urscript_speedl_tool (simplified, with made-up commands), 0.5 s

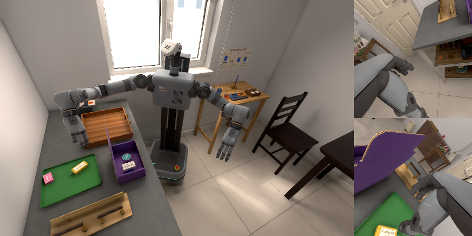R -436 644 570, -7 99 -10, 65 -3 -76, 59, tips 17 9 124, 27 84 125, 6 85 124, -13 40 66. L 311 659 579, -1 100 0, 47 1 88, 96, tips 17 13 122, 29 -106 123, 6 -107 125, -18 -107 121. Base. Camera 860, 5 62 78, 100 -9 0

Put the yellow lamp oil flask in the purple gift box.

right: speedl(in_tool([-0.038, -0.035, 0.214, 0.02, 0.19, -0.38]), a=5)
right: rq_move(96)
right: set_thumb([0.000, 0.000, 0.000])
right: set_index([0.000, 0.000, 0.000])
right: set_middle([0.000, 0.000, 0.000])
right: set_ring([0.000, 0.000, 0.000])
left: speedl(in_tool([0.000, 0.000, 0.000, 0.00, 0.00, 0.00]), a=5)
left: rq_move(0)
left: set_thumb([0.000, 0.000, 0.000])
left: set_index([0.000, 0.000, 0.000])
left: set_middle([0.000, 0.000, 0.000])
left: set_ring([0.000, 0.000, 0.000])
set_base([0.000, 0.000, 0.000])
